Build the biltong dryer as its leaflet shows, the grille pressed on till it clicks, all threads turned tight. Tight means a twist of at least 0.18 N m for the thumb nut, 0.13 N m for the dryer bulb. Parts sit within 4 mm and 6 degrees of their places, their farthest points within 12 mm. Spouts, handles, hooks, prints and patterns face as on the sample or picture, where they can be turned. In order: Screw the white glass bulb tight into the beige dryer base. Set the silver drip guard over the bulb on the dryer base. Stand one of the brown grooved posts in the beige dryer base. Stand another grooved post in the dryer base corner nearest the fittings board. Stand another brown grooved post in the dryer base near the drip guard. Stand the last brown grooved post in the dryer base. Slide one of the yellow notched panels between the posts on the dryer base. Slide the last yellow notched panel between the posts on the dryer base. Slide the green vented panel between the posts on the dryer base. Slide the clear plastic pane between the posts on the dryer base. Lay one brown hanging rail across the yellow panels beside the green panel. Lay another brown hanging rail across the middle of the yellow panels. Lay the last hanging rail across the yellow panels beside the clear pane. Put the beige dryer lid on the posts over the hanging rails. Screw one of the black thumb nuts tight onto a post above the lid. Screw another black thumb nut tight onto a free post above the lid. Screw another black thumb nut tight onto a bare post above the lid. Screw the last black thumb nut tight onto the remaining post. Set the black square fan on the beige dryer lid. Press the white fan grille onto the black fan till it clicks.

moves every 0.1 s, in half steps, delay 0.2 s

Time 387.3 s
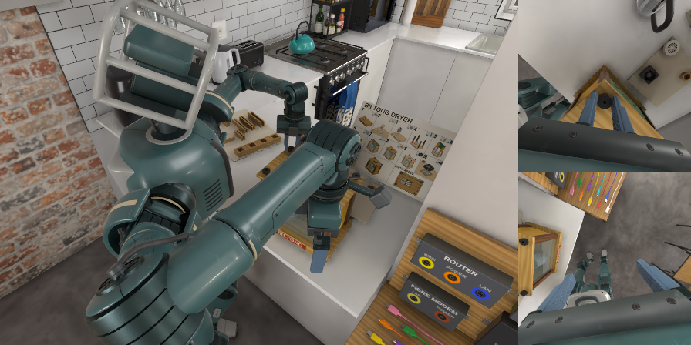C540 R529622335500600500489500401110e476576282 L532668469500600500596500473026e485626527

L500500500500568500500
hold
hold
hold
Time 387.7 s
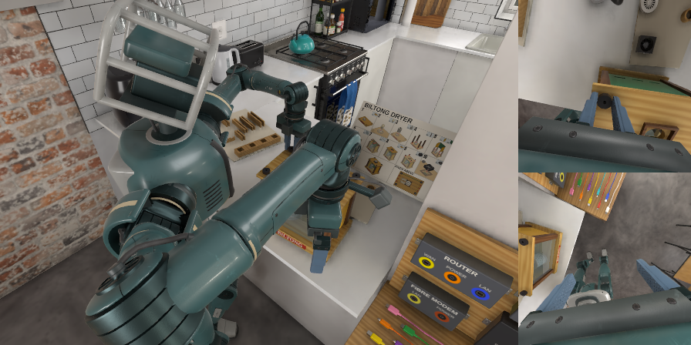C540 R529622335500600500489500401110e476576282 L532668469500600500573500432025e485625527

L500500500500538500500
L500500500500568500500
L500500500500554500500
L500500500500522500500
